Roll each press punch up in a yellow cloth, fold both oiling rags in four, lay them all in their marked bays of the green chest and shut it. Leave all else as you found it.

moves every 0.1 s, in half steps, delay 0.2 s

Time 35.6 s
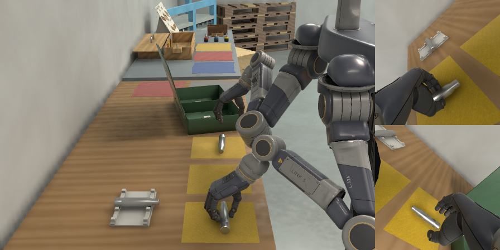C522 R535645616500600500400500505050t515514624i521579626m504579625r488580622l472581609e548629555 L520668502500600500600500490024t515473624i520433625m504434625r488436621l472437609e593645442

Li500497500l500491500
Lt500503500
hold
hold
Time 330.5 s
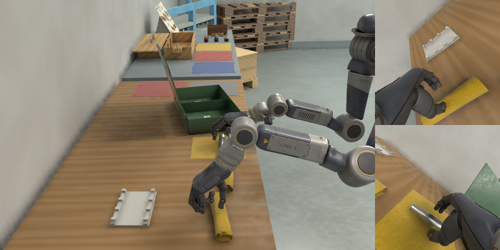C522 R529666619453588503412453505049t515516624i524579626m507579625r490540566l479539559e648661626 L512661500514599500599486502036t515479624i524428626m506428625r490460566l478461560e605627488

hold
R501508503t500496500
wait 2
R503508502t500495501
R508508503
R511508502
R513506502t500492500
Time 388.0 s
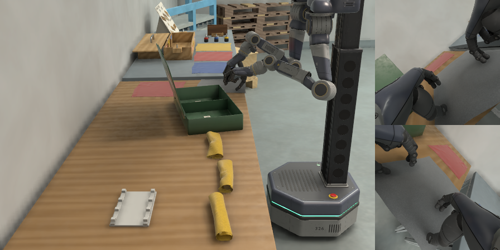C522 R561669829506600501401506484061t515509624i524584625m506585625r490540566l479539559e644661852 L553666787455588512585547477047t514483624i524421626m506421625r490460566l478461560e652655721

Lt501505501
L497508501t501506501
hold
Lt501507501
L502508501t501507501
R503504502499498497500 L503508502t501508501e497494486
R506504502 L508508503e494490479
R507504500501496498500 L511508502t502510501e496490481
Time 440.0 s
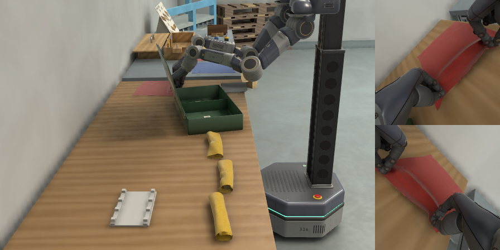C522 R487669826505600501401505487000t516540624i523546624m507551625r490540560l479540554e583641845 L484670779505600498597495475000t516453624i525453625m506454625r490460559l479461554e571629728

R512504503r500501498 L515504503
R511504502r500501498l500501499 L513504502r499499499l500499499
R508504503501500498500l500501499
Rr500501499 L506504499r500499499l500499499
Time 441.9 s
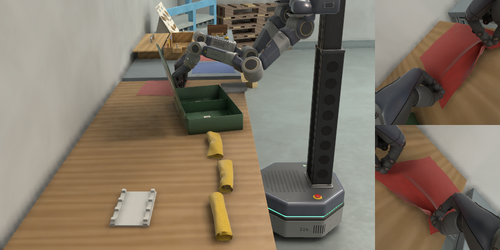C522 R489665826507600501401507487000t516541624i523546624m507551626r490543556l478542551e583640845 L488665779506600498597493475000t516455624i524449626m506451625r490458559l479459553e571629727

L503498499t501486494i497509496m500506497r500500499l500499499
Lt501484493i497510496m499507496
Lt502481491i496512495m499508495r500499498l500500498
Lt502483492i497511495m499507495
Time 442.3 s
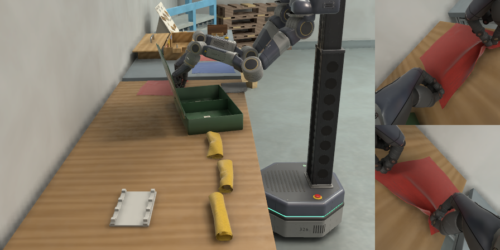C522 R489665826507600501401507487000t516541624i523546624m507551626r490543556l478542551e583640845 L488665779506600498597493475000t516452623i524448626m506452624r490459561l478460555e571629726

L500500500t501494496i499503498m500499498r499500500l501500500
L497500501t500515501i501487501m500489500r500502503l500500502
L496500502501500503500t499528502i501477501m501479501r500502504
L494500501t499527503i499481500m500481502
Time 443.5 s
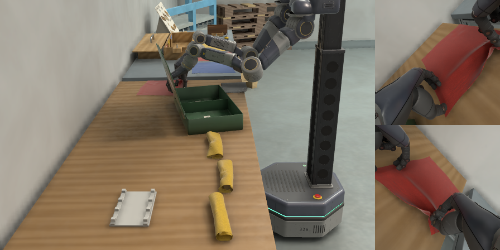C522 R489665826507600501401507487000t516541624i523546624m507551626r490543556l478542551e583640845 L483667779501600500597499475042t515482625i524425626m506425625r490460566l479460558e571629727

L502504501
hold
L502500501
hold
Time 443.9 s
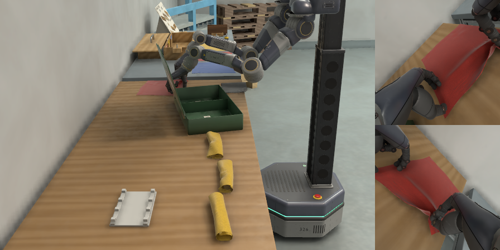C522 R489665826507600501401507487000t516541624i523546624m507551626r490543556l478542551e583640845 L483668779500600500597500475042t515482625i524425626m506425625r490460566l478461559e572630728

hold
hold
hold
hold
L504498501
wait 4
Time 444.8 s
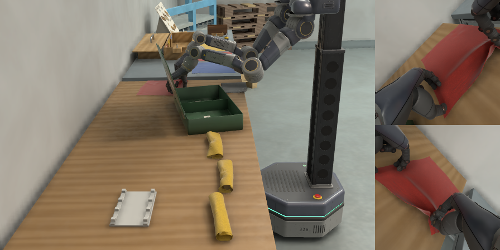C522 R489665826507600501401507487000t516541624i523546624m507551626r490543556l478542551e583640845 L483668779500600500597500475042t515482625i524425626m506425625r490460566l478461559e572630727

L502500501
L502504501
L502506501
L502504501
L503504499
L503506499
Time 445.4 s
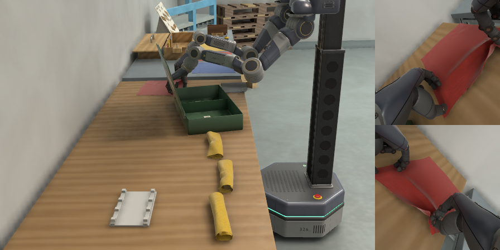C522 R489665826507600501401507487000t516541624i523546624m507551626r490543556l478542551e583640845 L483669779500600500597500475042t515482625i524425625m506425625r490460566l478461559e572630728

Li499500500
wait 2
Lt500495500i500505500m500504500
hold
Lt500495500i500505500m500504500
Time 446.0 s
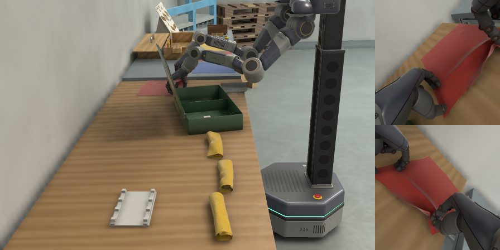C522 R489665826507600501401507487000t516541624i523546624m507551626r490543556l478542551e583640845 L483669779500600500597500475041t515482625i523426625m506425625r490460566l478461559e572630728

Lt500498500i500501500m500501500
Lt501487498i500506499m500505499r500499499l501500499
Lt502474493i499513497m500511497r500500497l501500497
Lt503469489i498516495m500514495
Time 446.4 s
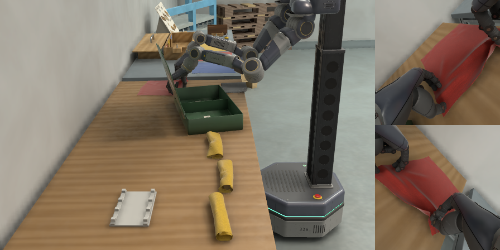C522 R489665826507600501401507487000t516541624i523546624m507551626r490543556l478542551e583640845 L483669779500600500597500475032t515477624i524430625m506430625r490460565l479461559e572630728

Lt503477491i498514496m499512496r500500497l501500497
Lt502487494i499510497m499509497r500500497
Lt502488495r500500497l500500498
Lt502486494i499511497m500507498r500500497l500500498
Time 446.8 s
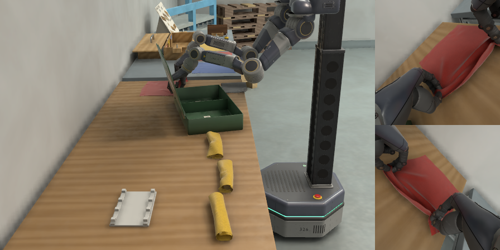C522 R489665826507600501401507487000t516541624i523546624m507551626r490543556l478542551e583640845 L483670779500600500597500475000t516454618i523441623m505443621r490460562l479461555e572631728

Lt501488495r500499497l500500498
Lt501490496i499510497m500505499l500499498
Lt500495499i499508498m500503500r500499498
Lt499499500i499506499m500501500l500499499
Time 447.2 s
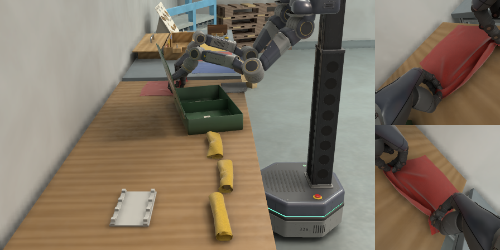C522 R489665826507600501401507487000t516541624i523546624m507551626r490543556l478542551e583640845 L483670778500600500597500475000t517454619i523442624m505444622r490460558l479460553e572631728

Lt499502502i499504500m501500501r499499499l500499499
L503504502t499504502i500503500m501499501
Lt499505502i500502500m500498501r500498499l500499499
Lt499504502m500499501r500499501l500500501
Lt499503501m500499501r500500502l501500502
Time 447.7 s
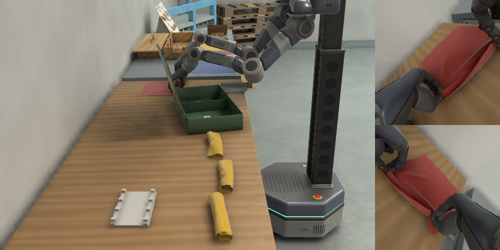C522 R489665826507600501401507487000t516541624i523546624m507551626r490543556l478542551e583640845 L482670779500600500597500475000t516459622i523444625m506443623r490458557l478459551e572631728

Lt500503501i500499500m500499501r500501503l501501503
Lr500501503l501501503
Lt500503501i500499501r500501503l500501503
Lr500500503
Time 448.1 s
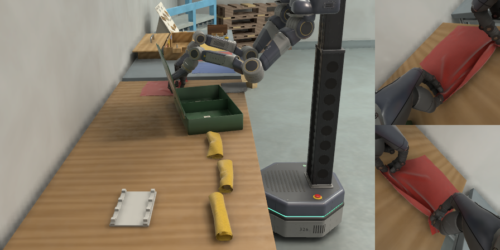C522 R489665826507600501401507487000t516541624i523546624m507551626r490543556l478542551e583640845 L482670779500600500597500475003t516461623i523444624m506443624r490459560l479460554e572631728

Lr500500503l500500502
hold
Ll501500501
Lt500502501r500500501
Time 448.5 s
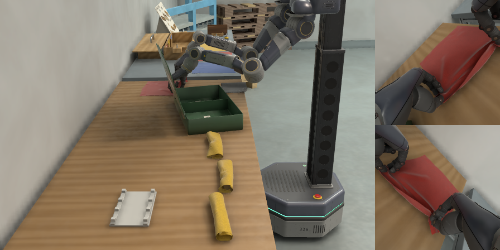C522 R489665826507600501401507487000t516541624i523546624m507551626r490543556l478542551e583640845 L482669779500600500597500475004t515462623i523444625m506442624r490459563l478460557e572631728

Ri495486493 Ll500501501
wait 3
Lt500501500i501500500r500500501
Lt501492497i500504498m500504498r500500499
Lt502481492i498510496m500509496r500500497l501499498
Lt503471486i497514494m499514493
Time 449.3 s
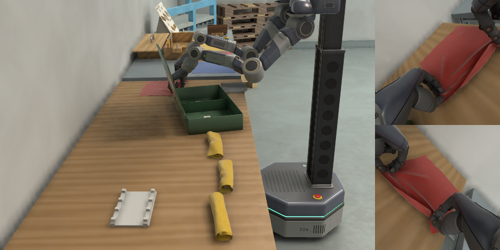C522 R489665826507600501401507487000t516541624i523547625m507551626r490543556l478542551e583640845 L483670779500600500597500475002t516461623i523445625m506443624r490459564l478461558e572631728

Lt503474487r500500497l501499497
Lr500500497
Lt504474487i497514494l500500498
Li497515494m500510495r500499497l500500498
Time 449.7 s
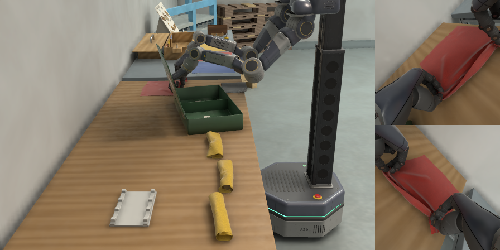C522 R489665826507600501401507487000t516541624i523547625m507551626r490543556l478542551e583640845 L483670779500600500597500475000t516457622i523445624m505447622r490459561l479460555e572631728

Ll500500498
Lm501511495r500499498l500499498
R504498501 L503502499t504474486r499499498
R508496503501500503500 L504498501t503473486i497516493l500499499
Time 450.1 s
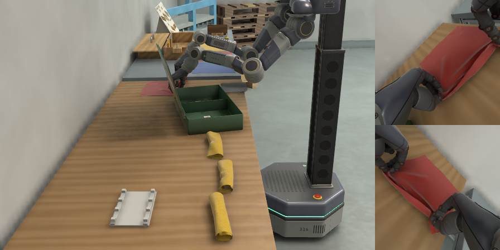C522 R489665826507600501401507487000t516541624i523547625m507551626r490543556l478542551e583640845 L483670779500600500597500475000t516457622i523446625m505448623r490458558l479460553e572631728

R512494503498500506500 L506494502m497511494r500499499l500499499
R515492503497500508500 L506486502r500499499
R519492503499500509500 L509480501t503472486m499512494e498492492
R523492506499500512500 L513478502501500506500e503498488
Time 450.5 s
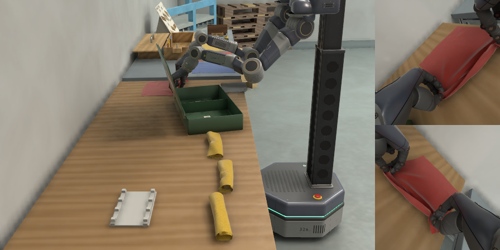C522 R491664827503600500401503487000t516541624i523547625m507551626r490543556l478542551e585643845 L483668779500600500597500475000t516456622i526446625m502449623r490457556l478458551e572631727

R523490506498500513500 L518480502503500509500
R526490505498500513500 L519482503504500512500i493516493m497512493
R526492505498500513500 L519484503502500511500t501472485
R523492506498500511500 L521484504502500511500i494518492
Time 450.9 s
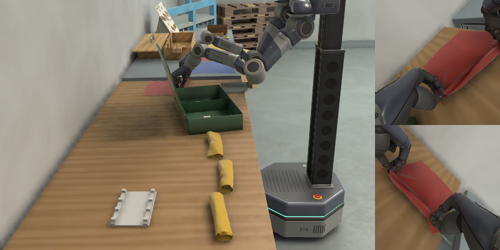C522 R496662828494600499401494487000t516541624i523547625m507551626r490543556l478542551e592649847 L486664779494600502597506475000t518456623i525445625m508449624r490457556l478458551e575632724

R518492505499500509500 L519486503502500511500i497520491
R517492504499500509500 L515488503503500509500
R515494503498500506500 L512490503503500507500i499522491
R512496503498500506500 L511490502501500506500t500472485i493519492
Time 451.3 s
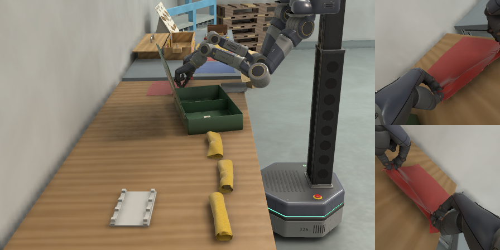C522 R499661828486599498402486487000t516541624i523547625m507551626r490543556l478542551e598652848 L489661780486599504596515476000t520456623i527444626m508449623r490457556l478458551e580636722

R508496503
L504498501i495520491
hold
hold
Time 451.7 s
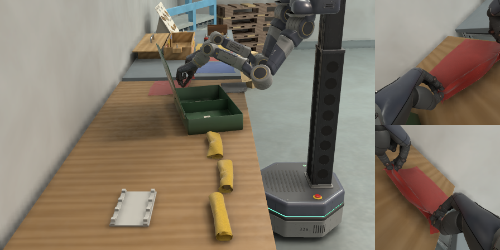C522 R501660829483598498402483487000t516541624i523547625m507551626r490543556l478542551e600654848 L490660780483599504595517476000t520456623i527445626m508450623r490457556l478458551e581637722

Li491518492
R503496502 L503498502499500502500t500471485
R508492503501500503500 L508494503501500503500
R512488503499500504500 L515490503501500503500
R518482505499500504500 L522484503501500506500
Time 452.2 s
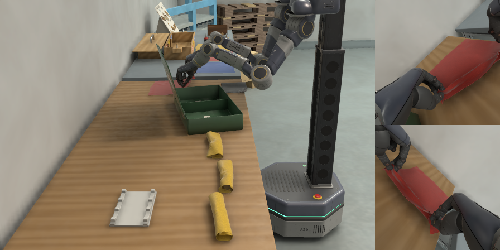C522 R501660829483598498402483487000t516541624i523547625m507551626r490543556l478542551e601654849 L491660780483598504595518476000t519456623i527445626m508450623r490457556l478458551e582638722

R523474506499500504500 L527478506503500507500
R527470506500500507500 L533474508502500508500
R530466508499500509500 L538472508502500508500e517510492
R532464509499500509500 L539472507502500508500e520510492
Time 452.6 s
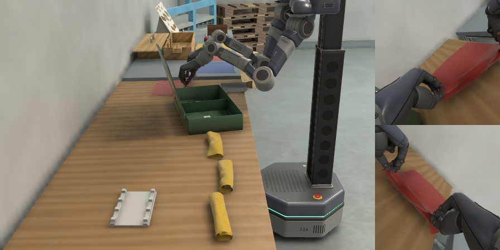C522 R504655830479598497403479487000t516541624i523547625m507551626r490543556l478542551e603655849 L495656781479598506595522476000t519456623i527444626m508450623r490457556l478458551e585640721

R532462509499500509500 L539470507502500508500e519512496
R533462508499500509500 L539470507503500509500e520512499
R533462508499500509500 L538468508503500509500
R532460507499500509500 L539466507502500508500
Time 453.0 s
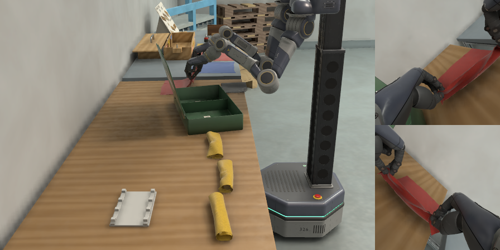C522 R511647831472596497405472487000t516541624i523547625m507551626r490543556l478542551e607657850 L503650783472596507593529477000t519456623i527445626m508450623r490457556l478458551e590643720

R532462507497500508500 L537466506502500508500
R530460506497500508500 L534466506502500508500
R527458506500500507500 L533464505500500507500
R526458505500500507500 L532462502501500506500
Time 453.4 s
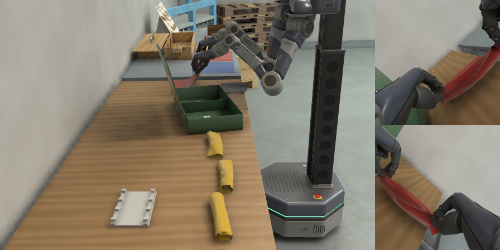C522 R517639833465594495407465488000t516541624i523547625m507551626r490543556l478542551e609658851 L511643784465593509591536477000t519456623i527445626m508450623r490457556l478458551e594645720

R525458502498500506500 L531462501501500506500
R525458502498500506500 L531462504501500506500e494494494
R526456505500500507500 L531460504503500507500e493492493
R526458505500500507500 L532460502503500507500
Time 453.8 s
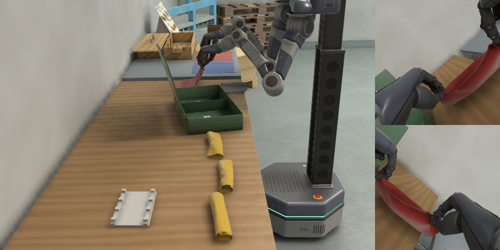C522 R523630833460592495409460488000t516541624i523547625m507551626r490543556l478542551e608657850 L517635784461591510589540478000t519456623i527445626m508450623r490457556l478458551e594645720

R525458502498500506500 L531462501501500506500
R525458502498500506500 L529462503500502507500
R522460503498500506500 L528464504500502507500
R519464503498500506500 L527468503501500506500
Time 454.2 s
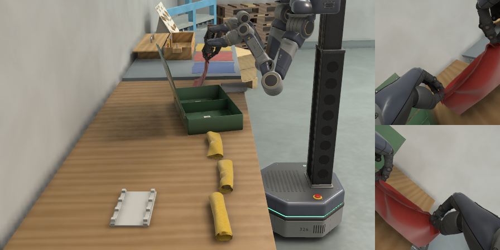C522 R528620834456589494411455488000t516541624i523547625m507551626r490543556l478542551e604656849 L523626785456589511587545478000t519456623i527445626m508450623r490457556l478458551e592644719

R519470503499500504500 L522474503
R515476503501500503500 L518478502501500503500
R512480501501500503500 L515482503501500503500
R511484502 L512486501501500503500
